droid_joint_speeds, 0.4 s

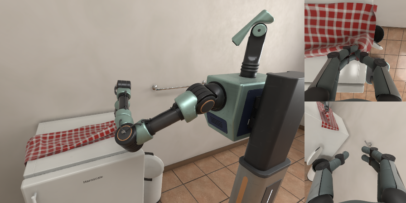R joints -2 54 127 100 -38 6, 500 -172 1067, 56 81 -17, 66 -31 69, 30, tips 0 -24 145, 12 23 147, -12 23 146. L joints 18 55 109 57 -101 106, 506 437 952, 30 -1 -95, 0 -100 1, 0, tips 0 7 145, 12 -2 147, -12 -4 146. Torso joints 657. Camera -395 687 1419, 83 -43 -35, -44 -90 4

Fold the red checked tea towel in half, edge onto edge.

[0.00, 0.00, 0.00, 0.00, 0.00, 0.00, 0.76, 0.000, 0.000, 0.000, 0.000, 0.000, 0.000, 0.000, 0.000, 0.000, 0.43, -0.29, -0.30, -0.30, -0.12, -0.29, 1.00, 0.000, 0.000, 0.000, 0.000, 0.000, 0.000, 0.000, 0.000, 0.000, 0.000]
